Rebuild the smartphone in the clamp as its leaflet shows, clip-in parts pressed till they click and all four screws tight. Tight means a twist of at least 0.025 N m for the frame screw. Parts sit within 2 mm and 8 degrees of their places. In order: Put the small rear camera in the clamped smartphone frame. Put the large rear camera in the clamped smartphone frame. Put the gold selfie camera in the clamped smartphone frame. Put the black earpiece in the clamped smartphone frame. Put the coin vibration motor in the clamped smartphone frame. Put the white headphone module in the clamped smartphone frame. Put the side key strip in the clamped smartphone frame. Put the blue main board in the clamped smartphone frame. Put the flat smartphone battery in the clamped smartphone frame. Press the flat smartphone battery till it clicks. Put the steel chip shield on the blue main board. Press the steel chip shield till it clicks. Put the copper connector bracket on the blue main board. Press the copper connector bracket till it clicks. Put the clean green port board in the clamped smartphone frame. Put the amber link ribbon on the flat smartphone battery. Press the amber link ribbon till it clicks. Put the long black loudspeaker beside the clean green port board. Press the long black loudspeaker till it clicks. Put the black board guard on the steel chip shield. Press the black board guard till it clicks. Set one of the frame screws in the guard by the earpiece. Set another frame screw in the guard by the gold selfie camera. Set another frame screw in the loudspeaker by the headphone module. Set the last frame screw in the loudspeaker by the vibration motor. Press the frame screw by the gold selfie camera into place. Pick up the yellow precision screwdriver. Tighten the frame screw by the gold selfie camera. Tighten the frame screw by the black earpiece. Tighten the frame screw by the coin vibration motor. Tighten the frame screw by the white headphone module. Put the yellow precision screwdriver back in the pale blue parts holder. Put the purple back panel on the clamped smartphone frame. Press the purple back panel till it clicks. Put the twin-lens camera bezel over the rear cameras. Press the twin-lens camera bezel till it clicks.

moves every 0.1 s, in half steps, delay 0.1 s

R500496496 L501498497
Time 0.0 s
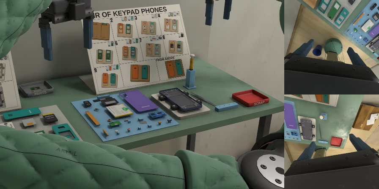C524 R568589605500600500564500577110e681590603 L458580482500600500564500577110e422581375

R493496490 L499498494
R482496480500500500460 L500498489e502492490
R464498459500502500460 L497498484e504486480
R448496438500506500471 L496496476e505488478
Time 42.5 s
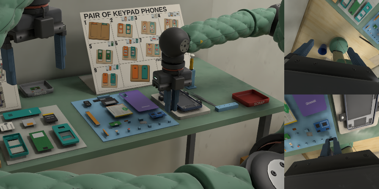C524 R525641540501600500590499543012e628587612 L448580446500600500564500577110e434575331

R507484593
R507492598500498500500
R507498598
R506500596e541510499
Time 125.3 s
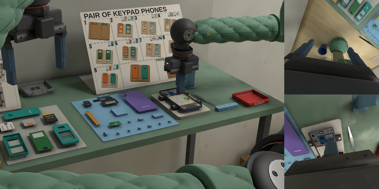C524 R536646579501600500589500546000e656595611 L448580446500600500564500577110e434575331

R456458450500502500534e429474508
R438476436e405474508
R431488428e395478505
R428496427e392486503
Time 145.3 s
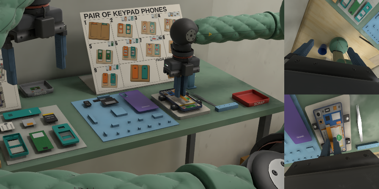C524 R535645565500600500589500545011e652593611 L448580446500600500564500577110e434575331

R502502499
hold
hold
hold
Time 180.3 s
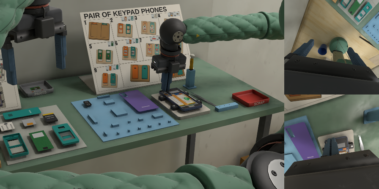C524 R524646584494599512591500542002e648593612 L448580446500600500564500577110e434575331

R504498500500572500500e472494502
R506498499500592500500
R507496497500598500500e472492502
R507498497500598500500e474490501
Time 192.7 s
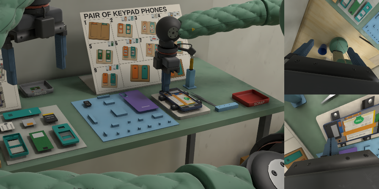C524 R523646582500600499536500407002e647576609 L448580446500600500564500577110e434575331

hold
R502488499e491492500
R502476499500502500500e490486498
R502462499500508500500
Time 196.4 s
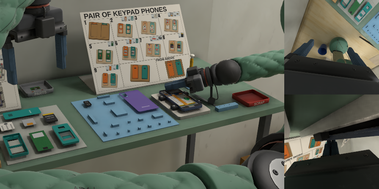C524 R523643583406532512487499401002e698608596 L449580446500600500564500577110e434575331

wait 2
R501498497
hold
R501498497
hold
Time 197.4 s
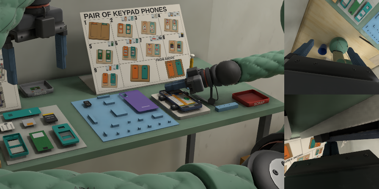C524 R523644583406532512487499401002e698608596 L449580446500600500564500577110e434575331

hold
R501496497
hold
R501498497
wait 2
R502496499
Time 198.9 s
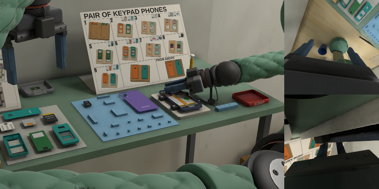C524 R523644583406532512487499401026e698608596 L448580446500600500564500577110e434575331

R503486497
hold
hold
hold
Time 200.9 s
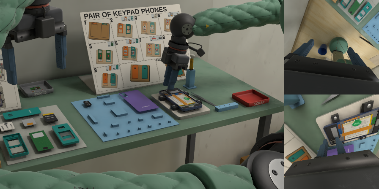C524 R526644583493600496543499410026e654571607 L448580446500600500564500577110e434575331

R502502504509494485500
R503500501504498494500
hold
hold
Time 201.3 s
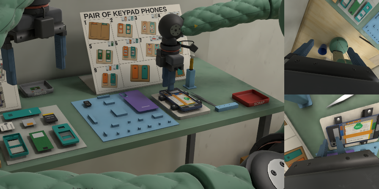C524 R526644583500600499546499411026e649569607 L448580446500600500564500577110e434575331

R500498500
hold
hold
R502498499
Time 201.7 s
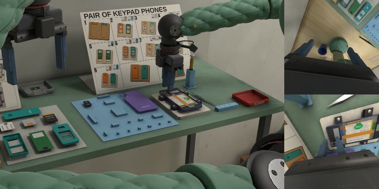C524 R526645583500600499546500411026e649569607 L448580446500600500564500577110e434575331

hold
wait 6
R505490498e493492499
R511480495500500500474
R532474488
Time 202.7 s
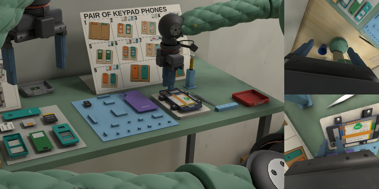C524 R527642583500600499546500411009e650568606 L448580446500600500564500577110e434575331

R557476481
R580484473
R592490470e577524490
R595494468e582528487
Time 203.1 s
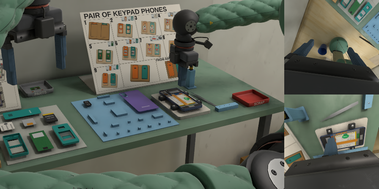C524 R545639577499600500546500411000e666572604 L449580446500600500564500577110e434575331

R596496466e581538486
R598498465e584544482
R596500466e585550479
R593506467e580556477
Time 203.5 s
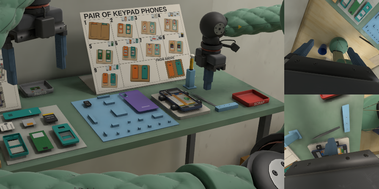C524 R566640569499600500546500411000e686583599 L449580446500600500564500577110e434575331

R585512470
R565522478
R540528486499500498512
R518526492
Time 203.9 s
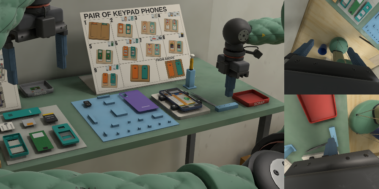C524 R578645565500600499545500411000e700595594 L449580446500600500564500577110e434575331

R505520496
R501514497
R502508499
hold
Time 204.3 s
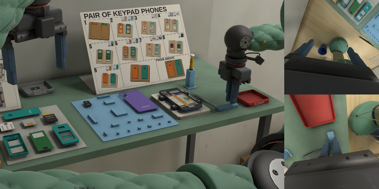C524 R578648565500600499545499411012e701596594 L449580446500600500564500577110e434575331

R501498497
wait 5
R501496497
hold
hold
hold
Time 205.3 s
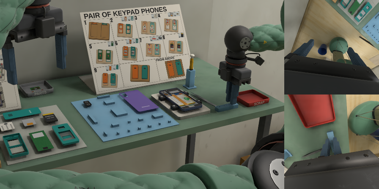C524 R578648565500600499545499411012e701596594 L449580446500600500564500577110e434575331

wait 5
R501502497
R503506497
R501504497
R502502499
hold
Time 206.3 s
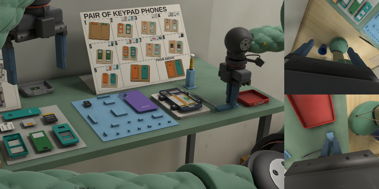C524 R578649565500600499545499411012e701597594 L449580446500600500564500577110e434575331

hold
R501498497501502502494
hold
R501496497500500500500
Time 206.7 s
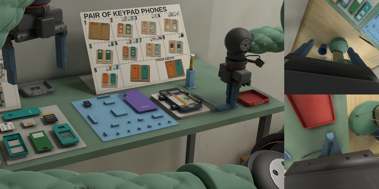C524 R578650565499600500545500411002e701597594 L449580446500600500564500577110e434575331

hold
R500498500
hold
hold
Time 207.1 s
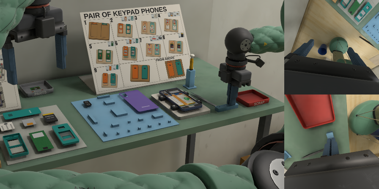C524 R578650565500600499545500411002e701597594 L449580446500600500564500577110e434575331

hold
hold
R501486497
R499474498500498500500
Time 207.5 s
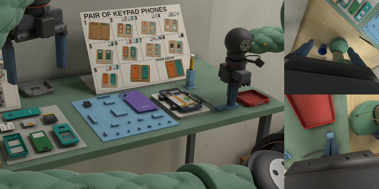C524 R578650565500600499545500411002e701597594 L449580446500600500564500577110e434575331

R488462503502492499500
R476452511502482499500
R462462519501466497500
R452478524503450497500
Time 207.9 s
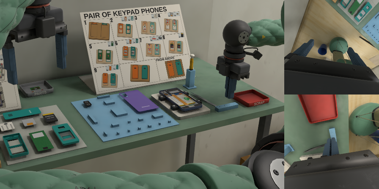C524 R573641567501600500558500419002e695591597 L449580446500600500564500577110e434575331

R448488526505442496500e434452523
R449492527505440496500e435454521
R449494527505442498500e438464519
R446496526504440498500e440468518
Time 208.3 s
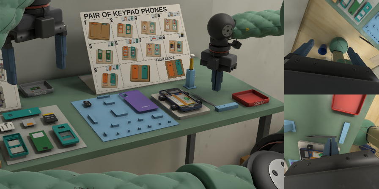C524 R561639574503600504588500452002e682582601 L449580446500600500564500577110e434575331

R448498526504442498500e441474515
R449498527506442499500e445478514
R448498526507442501500e444482512
R446498526505442502500e450484511
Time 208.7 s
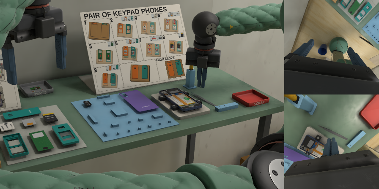C524 R551640579502600508599499489002e672577604 L448580446500600500564500577110e434575331

R446500526505440502500e449486510
R449502527505442502500
R452508526505452502500
R459512521503464503500
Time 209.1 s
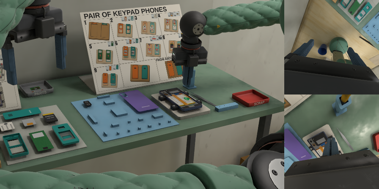C524 R539640585496599511595500532002e663575606 L448580446500600500564500577110e434575331

R473514514503478501500
R486514508
R495510504501496502500
R500506500
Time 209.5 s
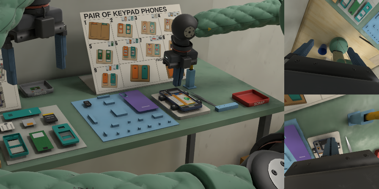C524 R533644589494599512589500545002e660576607 L448580446500600500564500577110e434575331

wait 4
R502498499
hold
hold
hold
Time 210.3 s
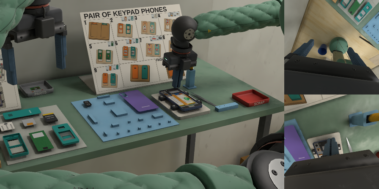C524 R533645589494599512589500546002e660576607 L449580446500600500564500577110e434575331

R502500499
hold
R499500498
R499500498
hold
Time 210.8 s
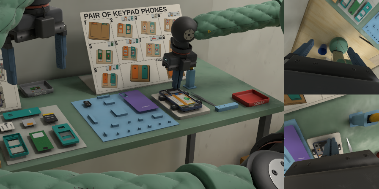C524 R533646589494599512589500546002e660577607 L449580446500600500564500577110e434575331

R504498498
R504498498
hold
R502498499
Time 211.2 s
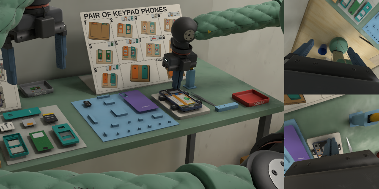C524 R533646589494599512589500546002e660577607 L449580446500600500564500577110e434575331

hold
hold
R499498498
hold
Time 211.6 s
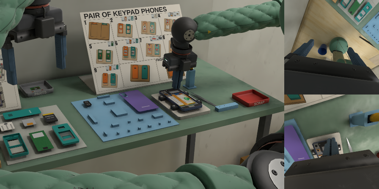C524 R533646589494599512589500546002e660577607 L449580446500600500564500577110e434575331

R502498499500504500500
R504496498500524500500e485490500
R504496500500548500500
R504496500500574500500
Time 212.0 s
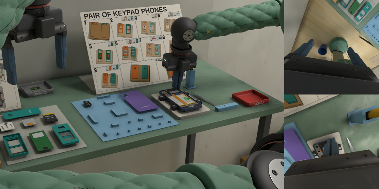C524 R533646589496599513596500528002e658575607 L449580446500600500564500577110e434575331

R506498499500590500500e468484501
R506498499500600500500
R507496497500602500500e470482501
R507498497500600500500e471484500
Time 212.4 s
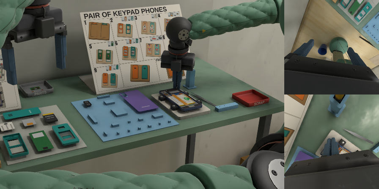C524 R535646589507599511586500449002e654572607 L448580446500600500564500577110e434575331

R505498498502596499500e474488501
R505498496502580499500
R503496497500560500500
R502498499501534502500
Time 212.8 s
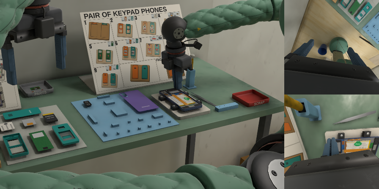C524 R535646588512599506549499413002e651570607 L448580446500600500564500577110e434575331

hold
R504498498500500500500
hold
hold
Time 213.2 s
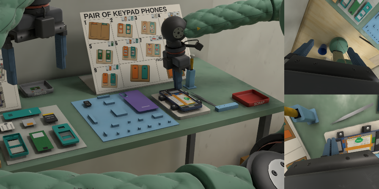C524 R535646588512599506546500411002e652571607 L448580446500600500564500577110e434575331

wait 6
R502498499500500500524
hold
hold
hold
R502496499
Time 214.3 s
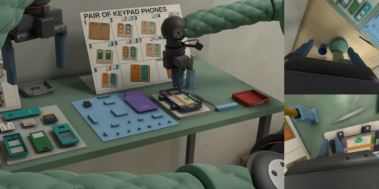C524 R535646588512599506546500411026e651571607 L448580446500600500564500577110e434575331

R502490499
R502486499
R502490499
R502494499
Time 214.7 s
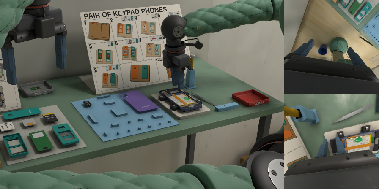C524 R535644588512599506546500411026e652570606 L449580446500600500564500577110e434575331

hold
hold
hold
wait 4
R500496500499476503486e494498501
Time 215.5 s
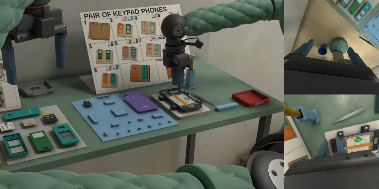C524 R535644588512599506546500411026e652570606 L448580446500600500564500577110e434575331

R498494501497452503474
R498494501495442504500
R497496499495440504500e503512503
R498496501495440504500
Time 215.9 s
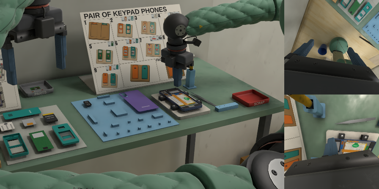C524 R534644588506600507581500441000e654572607 L449580446500600500564500577110e434575331

R498496501497440503500
R498498501496440502500e502510504
R498500501495440502500
R497498499494440501500
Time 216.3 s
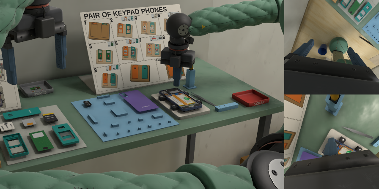C524 R534644589501600506597500477000e657574607 L448580446500600500564500577110e434575331

R499500498494440501512e495508502
R500500500496440500500
R500500500496442500500
R501500497495444498500
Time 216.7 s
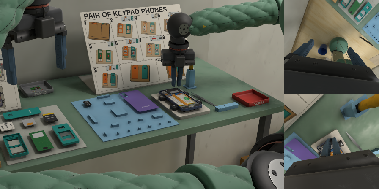C524 R533644589500600501596500528012e658577607 L449580446500600500564500577110e434575331

R501502497495450498500e486504504
R502500499497470499500
hold
hold
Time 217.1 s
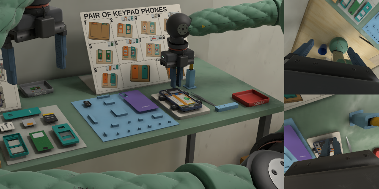C524 R533645589501600500589500546012e657577607 L449580446500600500564500577110e434575331

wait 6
R502500499
R502502499
R502502499
R501502497
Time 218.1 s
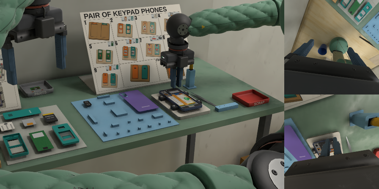C524 R533646589501600500589500545012e657578607 L449580446500600500564500577110e434575331

R501500497500500500494
hold
R502498499
hold
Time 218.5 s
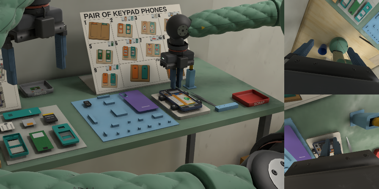C524 R533646589501600500589500545002e657578608 L449580446500600500564500577110e434575331

hold
hold
hold
R501498497
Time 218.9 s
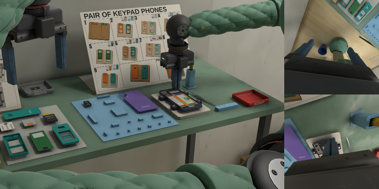C524 R533646589501600500589500545002e657578608 L449580446500600500564500577110e434575331

hold
hold
hold
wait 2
R504498498
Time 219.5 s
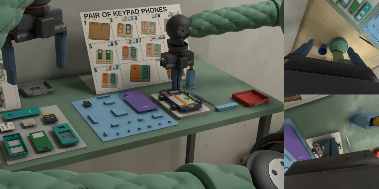C524 R533646589501600500589499545002e657578608 L449580446500600500564500577110e434575331

R502498499
hold
hold
R501496497
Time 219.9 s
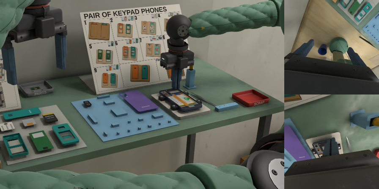C524 R533646589501600500589500545002e657578608 L449580446500600500564500577110e434575331

hold
R502498499500504500500
R502498499500524500500
R504498500501546502500
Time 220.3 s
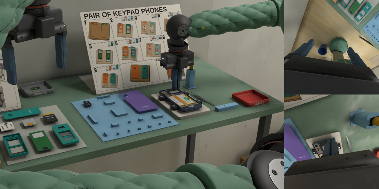C524 R533646589501600500591499542002e657578608 L449580446500600500564500577110e434575331

R504496500501572502500e493494499
R506496499500590500500
R505496498500596500500e493490499
R507498497500600500500
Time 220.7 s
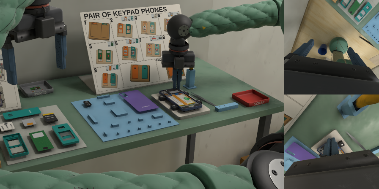C524 R534646589500600499599499485002e658576607 L449580446500600500564500577110e434575331

R507498497500600500500e493492499
R505498498501596502500e495490498
R503496497501580502500
R503496497500560500500
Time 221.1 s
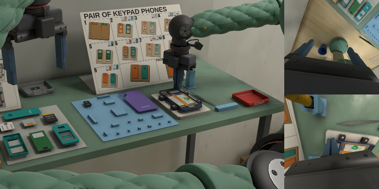C524 R535646588499600499558500419002e660575606 L449580446500600500564500577110e434575331

R504498498500534500500
R502498499
hold
R501498497
